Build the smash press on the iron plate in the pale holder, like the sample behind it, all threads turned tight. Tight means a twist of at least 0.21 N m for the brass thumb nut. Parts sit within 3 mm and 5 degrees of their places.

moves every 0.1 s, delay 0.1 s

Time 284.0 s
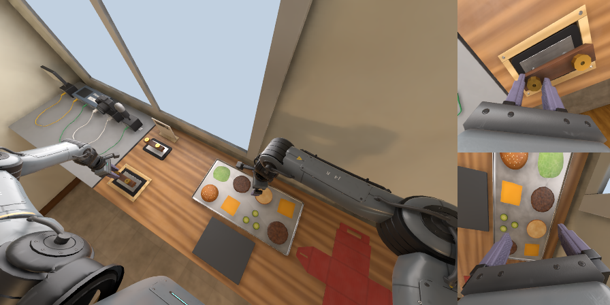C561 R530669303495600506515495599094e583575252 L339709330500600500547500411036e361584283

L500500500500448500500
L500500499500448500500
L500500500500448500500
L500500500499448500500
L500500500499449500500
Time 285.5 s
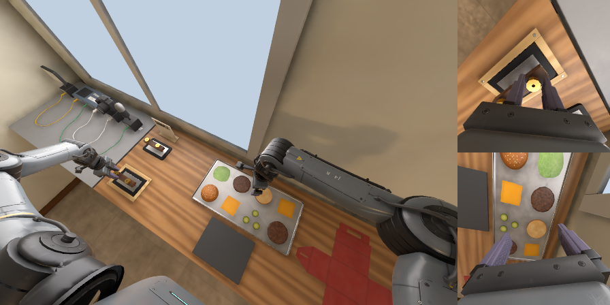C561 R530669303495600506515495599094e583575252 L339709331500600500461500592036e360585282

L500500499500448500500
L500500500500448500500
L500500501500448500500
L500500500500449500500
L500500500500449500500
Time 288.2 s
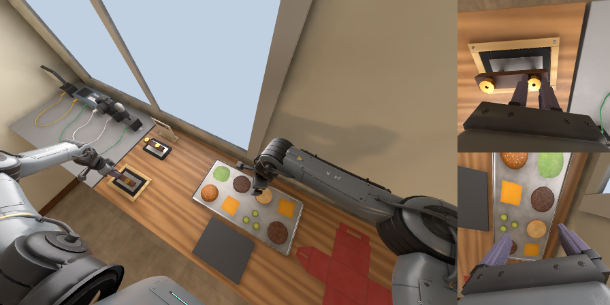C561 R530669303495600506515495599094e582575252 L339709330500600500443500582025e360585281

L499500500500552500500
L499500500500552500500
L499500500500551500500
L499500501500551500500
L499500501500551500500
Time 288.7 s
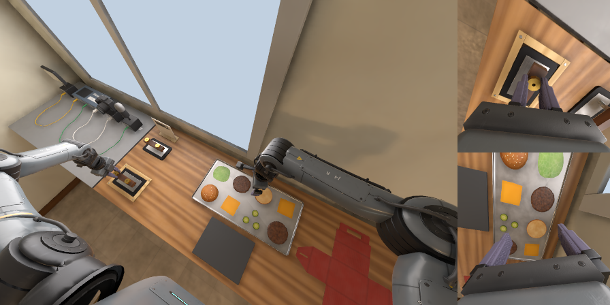C561 R530669303495600506515495599094e582575252 L339709330500600500527500596025e360584282

L499500501500552500500
L499500501500552500500
L499500501500551500500
L499500501500551500500
L499500501500552500500
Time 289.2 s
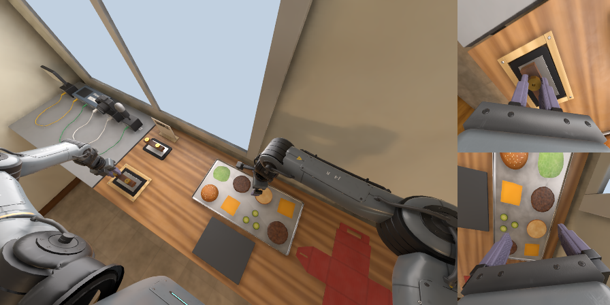C561 R530669303495600506515495599094e582575252 L339709330500600500598500522025e360584282

L499500501500552500500
L500500502500551500500
L500500502500551500500
L500500501500551500500
L500500501500552500500
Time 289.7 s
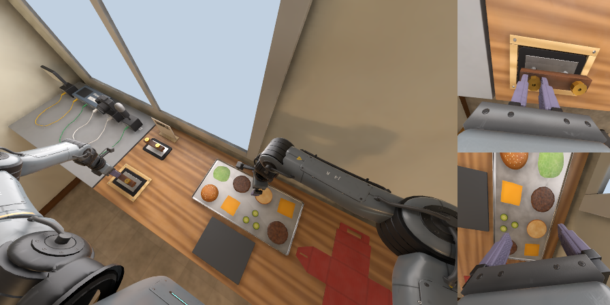C561 R530669303495600506515495599094e583575252 L339709330500600500573500431025e361584283

L500500501500552500500
L500500501500549500511
L500500501500534500500
L500500501500517500500
L500500500500506500500
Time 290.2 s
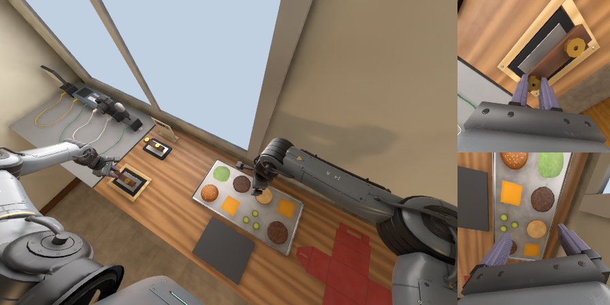C561 R530669303495600506515495599094e583575252 L339709330500600500501500400035e361584283

hold
hold
hold
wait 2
L500500500500478500500
L500500500500456500500
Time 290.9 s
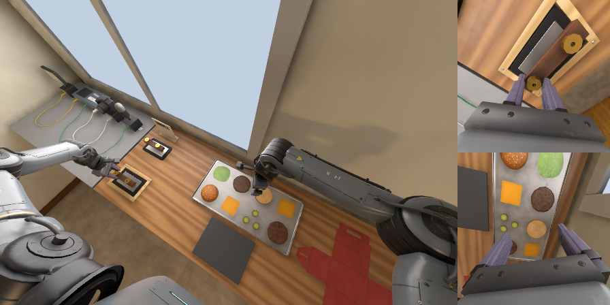C561 R530669303495600506515495599094e583575252 L339709330500600500499500400036e361584283

L500501500500449500500
L500500500500449500500
L500500500500449500500
L500500500500448500500
L500500500500448500500
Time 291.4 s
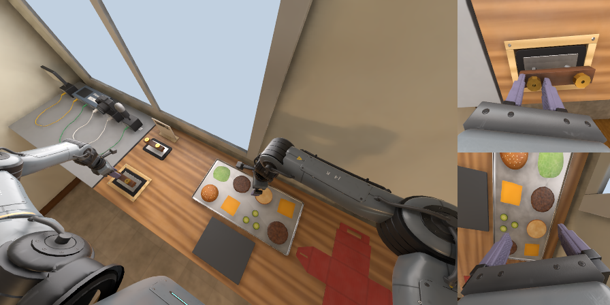C561 R530669303495600506515495599094e582575252 L339709330500600500584500445036e361584283

L500500500500448500500
L500500500500448500500
L500500500500448500500
L500500500500448500500
L500500500500448500500
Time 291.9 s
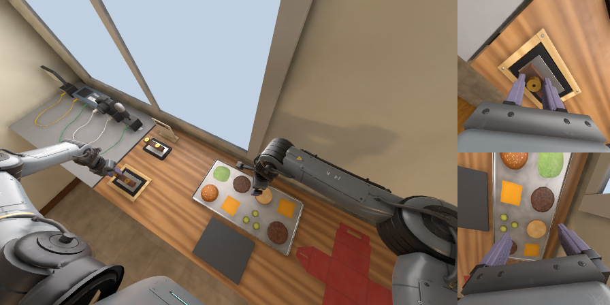C561 R530669303495600506515495599094e583575252 L339710330500600500595500531036e360585282

L500500500500449500500
L500500500500449500500
L500500500500448500500
L500500500500448500500
L500500500500448500500
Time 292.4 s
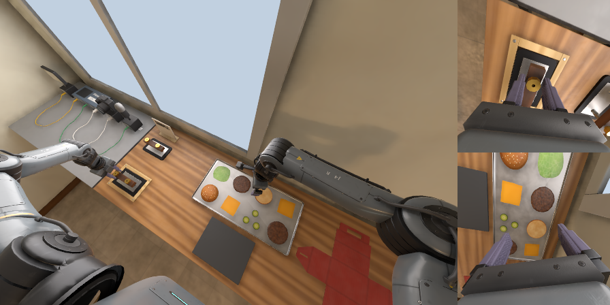C561 R530669303495600506515495599094e583575252 L339710330500600500517500599036e360585281

L500500500499449500500
L500500500499449500500e502499502
L500500500500448500500
L500499501500448500500
L500500499500448500500
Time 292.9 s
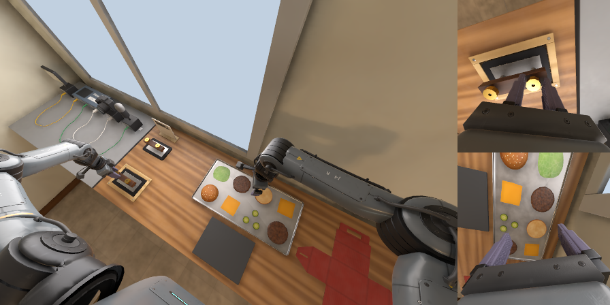C561 R530669303495600506515495599094e582575252 L339710330500600500428500569036e360586282

L500500500500448500500
L500500500500448500500
L500500500500448500500
L500500500500449500500
L500500500500449500500
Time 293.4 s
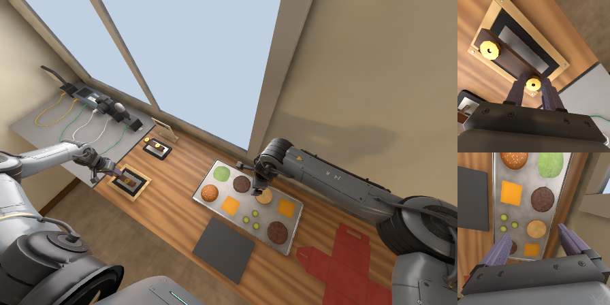C561 R530670303495600506515495599094e582575252 L339710330500600500403500477036e360586281

L500500500500451500464
L500500499500467500500
L501500500500485500500
L500500500500495500500
hold
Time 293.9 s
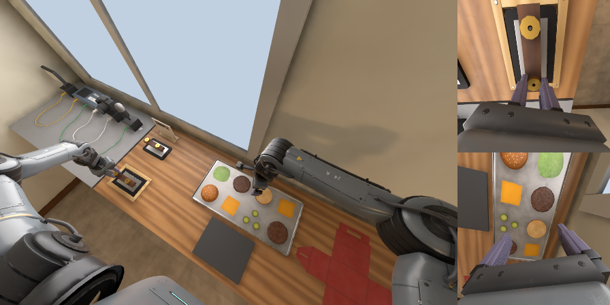C561 R530670303495600506515495599094e582575252 L339710330500600500433500426025e360587280

hold
hold
hold
L500500500500522500500
L500500500500544500500
L500500500500551500500
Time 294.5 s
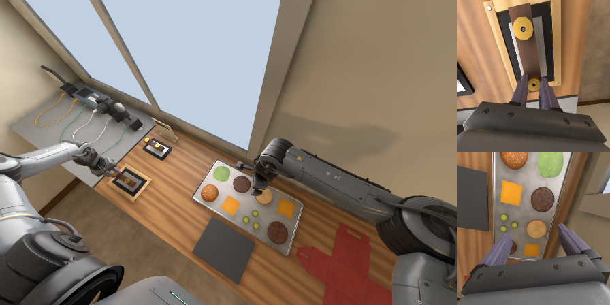C561 R530670303495600506515495599094e582575252 L339710330500600500413500451025e360586281

L500500500500551500500
L500500500500551500500
L500500500500551500500
L500500500500552500500
L499500500500551500500
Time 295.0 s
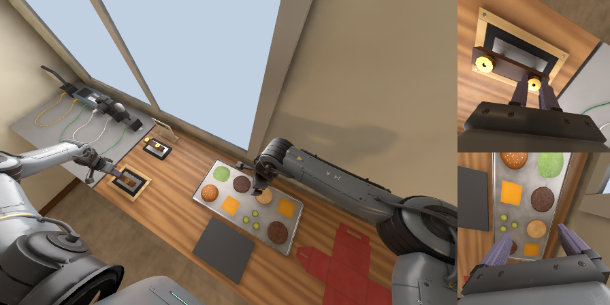C561 R530670303495600506515495599094e582575252 L339710330500600500406500535025e360586281

L499500500500551500500
L499500500500552500500
L499500500500552500500
L499500500500551500500
L499500500500551500500
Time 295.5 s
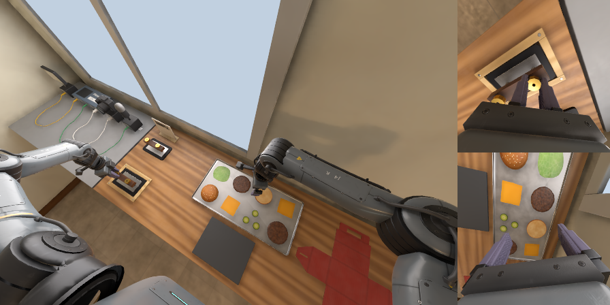C561 R530670303495600506515495599094e582575252 L339710330500600500487500599025e360585282

L499500501500552500500
L499500501500552500500
L499500501500551500500
L499500501500551500500
L499500501500551500500
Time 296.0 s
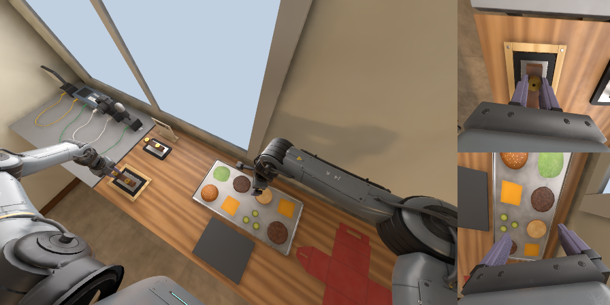C561 R530670303495600506515495599094e582575252 L339710330500600500575500566025e361585282

L499500501500552500500
L499500501500552500500
L499500501500551500500
L500500501500551500500
L500500501500552500500
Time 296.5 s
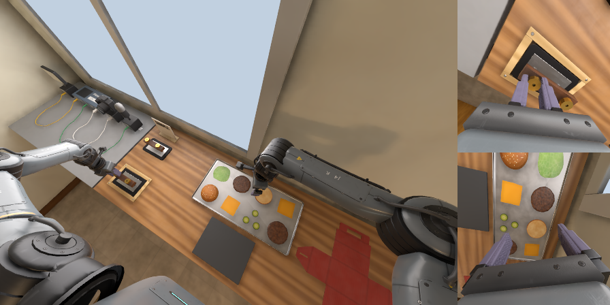C561 R530670303495600506515495599094e582575252 L339710330500600500599500485025e361584283

L500500501500552500500
L500500501500551499500
L500500501500551499500
L500500501500552500500
L500500501500549500511
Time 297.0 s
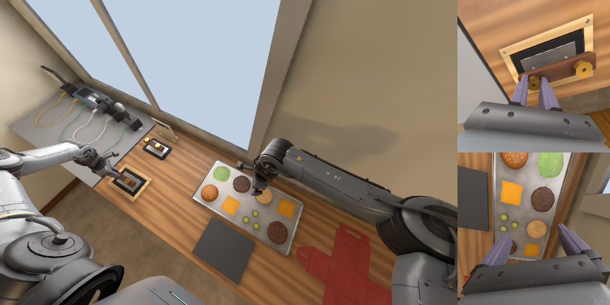C561 R530670303495600506515495599094e582575252 L339710330500600500533500406025e361584283

L500500501500534500500
L500500501500517500500
L500500501500506500500
hold
hold
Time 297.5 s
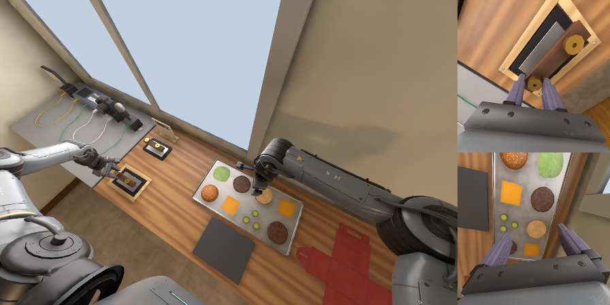C561 R530670303495600506515495599094e583575252 L339710330500600500500500400036e361584283

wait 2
L500500499500478500500
L500500500500456500500
L500500500500449500500
L501500500500449500500
L500500500500448500500
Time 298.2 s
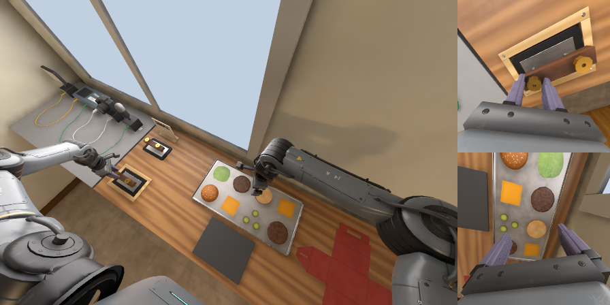C561 R530670303495600506515495599094e583575252 L339710330500600500558500419036e361584283

L500500500500448500500
L500500500500448500500
L500500500500449500500
L500500500500448500500
L500500500500448500500
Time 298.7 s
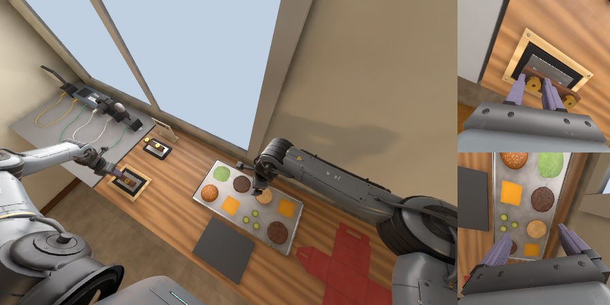C561 R530670303495600506515495599094e582575252 L339710330500600500600500504036e361585282

L500500500500449500500
L500500500500449500500
L500500500500448500500
L500500500500448500500
L500500500500448500500
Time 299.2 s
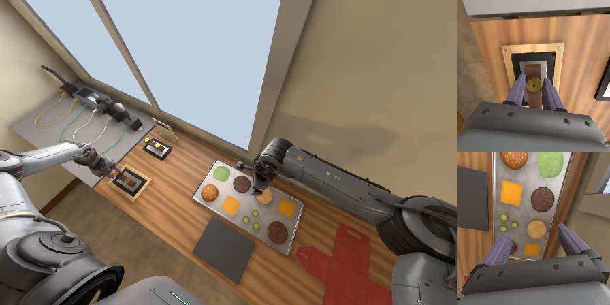C561 R530670303495600506515495599094e582575252 L339710330500600500552500585036e360585282

L500500500500448500500
L500500500500448500500
L500500500500448500500
L500500500499449500500
L500500500499449500500e501501501
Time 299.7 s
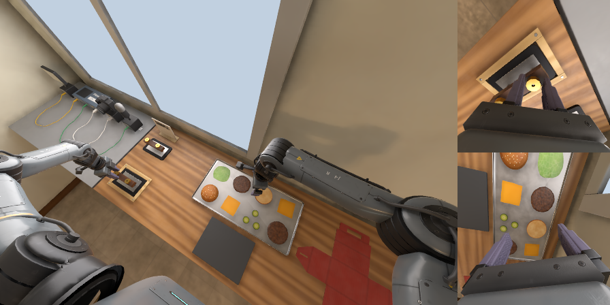C561 R530670303495600506515495599094e583575252 L339710330500600500466500594036e360586281

L500500500500448500500
L500500500500448500500
L500500499500448500500
L500500500500451500464
L500500501500467500500
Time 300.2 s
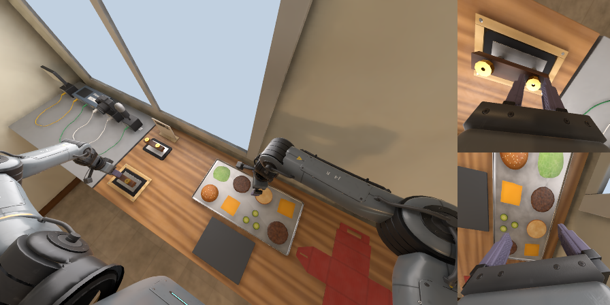C561 R530669303495600506515495599094e583575252 L339710330500600500401500515036e360586281

L500500500500485500500
L500500499500495500500
hold
hold
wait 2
L500500500500522500500
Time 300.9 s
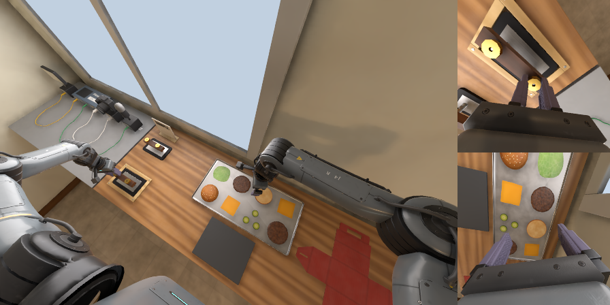C561 R530669303495600506515495599094e583575252 L339710330500600500400500492025e360586281

L500500500500544500500
L500500500500552500500
L500500500500552500500
L500500500500552500500
L499500500500552500500
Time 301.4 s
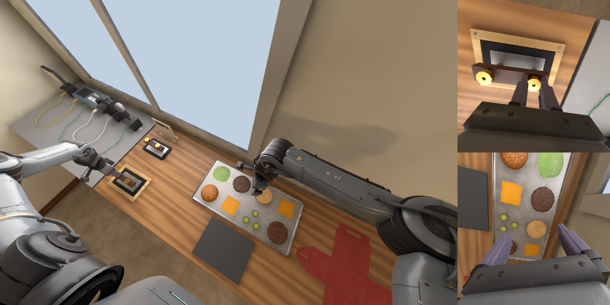C561 R530669303495600506515495599094e582575252 L339710330500600500420500560025e360586281

L499500500500552500500
L499500500500552500500
L499500501500552500500
L499500501500552500500
L499500501500552500500
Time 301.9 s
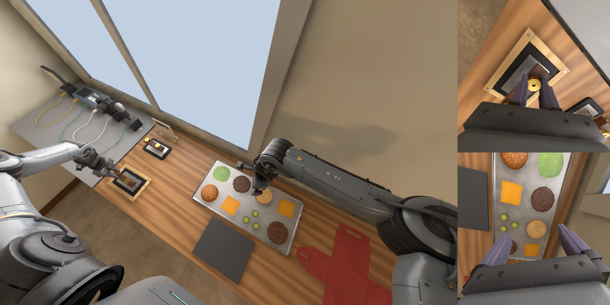C561 R530669303495600506515495599094e582575252 L339710330500600500507500600025e360585282

L499500501500552500500
L499500501500552500500
L499500501500552500500
L499500501500552500500
L500500501500552500500
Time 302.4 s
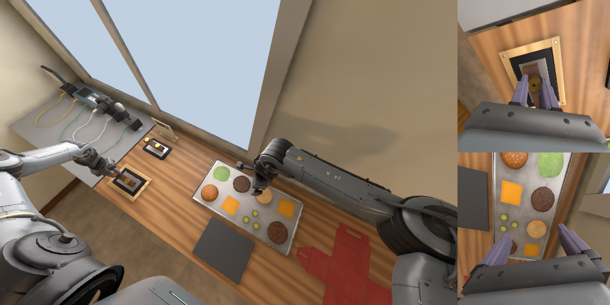C561 R530669303495600506515495599094e582575252 L339710330500600500591500540025e361585282

L500500501500552500500
L500500501500551500500
L500500501500544500500
L500500501500535500500
L500500501500527500500
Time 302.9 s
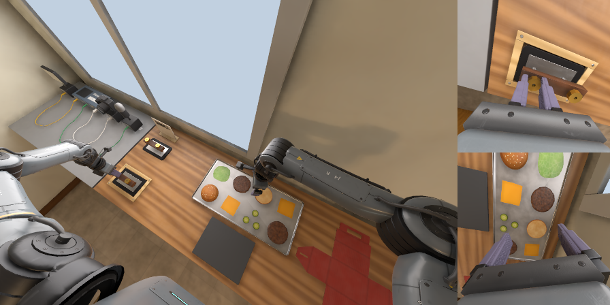C561 R530669303495600506515495599094e583575252 L339710330500600500589500454025e361584283

L500500501500521500500
L500500501500515500500
L500500501500511500500
hold
L500500501500503500500
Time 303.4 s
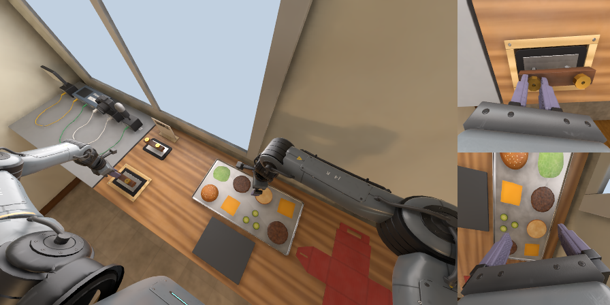C561 R530669303495600506515495599094e583575252 L339710330500600500571500429025e361584283

hold
hold
L500500501500501500525
hold
hold
hold
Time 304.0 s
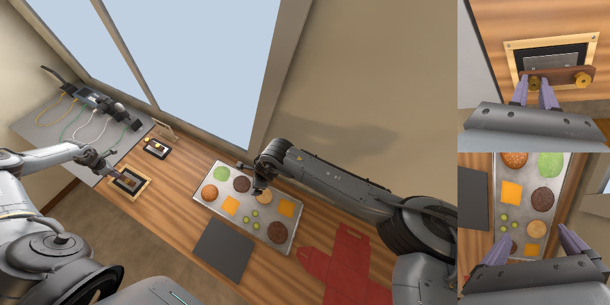C561 R530669303495600506515495599094e583575252 L339710330500600500570500428033e361584283

hold
hold
hold
hold
L500496500
L501490499500500500540
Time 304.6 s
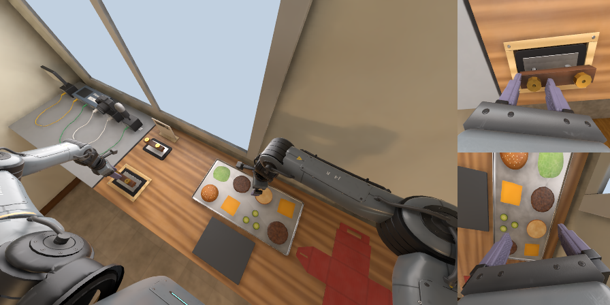C561 R530669303495600506515495599094e583575252 L339709330500600500570500428050e361584283

L502482497502500502540
L505474495503500503540
L508466491505500505540
L512461488508500507538e494447487
L514459485509500509500e496447482
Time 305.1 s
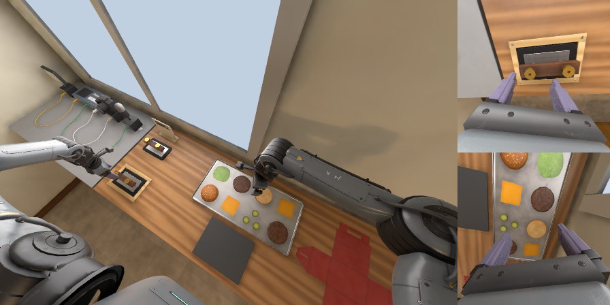C561 R530669303495600506515495599094e583575252 L343694327492599509569512429084e357562278

L516459484509500509500
L515462485508500508500
L514468487507500507500
L510477491505500505500
L506486495503500503500
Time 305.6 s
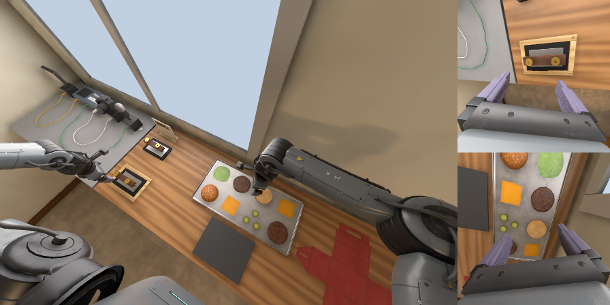C561 R530670303495600506515495599094e582575252 L350675319477595523566532432094e358541270

L503493498
L501498499
L500500500500500500500
hold
L500501500
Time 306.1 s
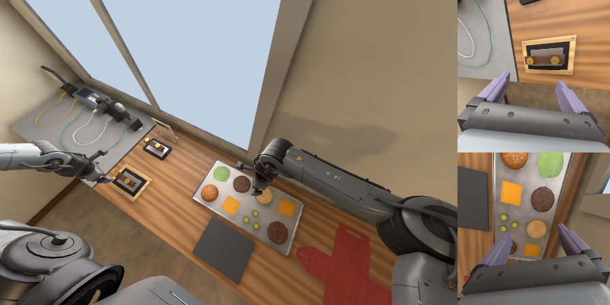C561 R530670303495600506515495599094e582575252 L350673319476594524566534433094e358540269

hold
hold
hold
hold
hold
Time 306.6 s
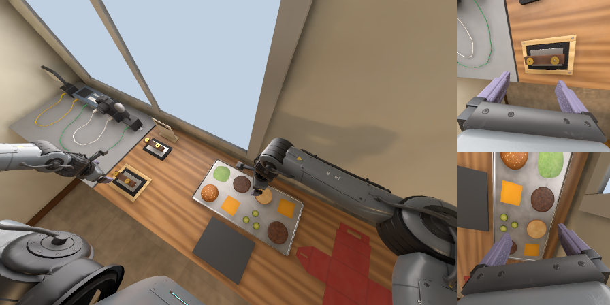C561 R530670303495600506515495599094e582575252 L350673319476594524566534433094e358540269

done
